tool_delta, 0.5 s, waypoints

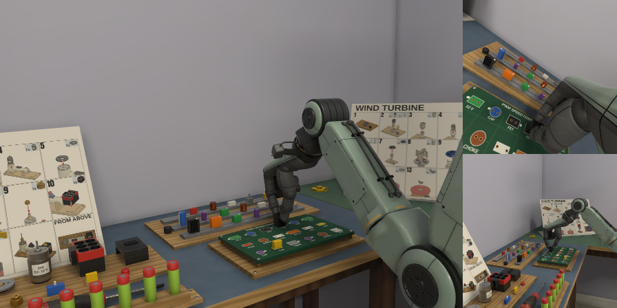R 99 296 891, -3 100 6, -42 -6 91, 1, tips 19 42 148, 22 69 150, 9 54 76, -13 51 67. Base. Camera 1104, -1 18 98, 100 4 0

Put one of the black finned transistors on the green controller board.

R500500500500500499503t500497499i500502500m500499500r500499501 B500500500
